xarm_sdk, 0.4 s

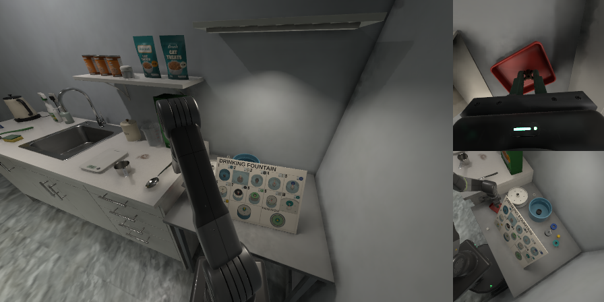R 500 198 28, 0 0 -100, 28 96 0, 19. Base. Camera -80 6 720, 82 4 -57, 5 -100 0
arm.set_servo_cartesian([500.2, 198.1, 28.4, 179.9, 0.1, 164.0])
arm.set_gripper_position(145)
base.move(0.0, 0.0, 0.0)

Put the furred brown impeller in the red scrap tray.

arm.set_servo_cartesian([500.2, 198.2, 27.5, 179.9, 0.1, 164.0])
arm.set_gripper_position(277)
base.move(0.1, -0.1, 0.0)
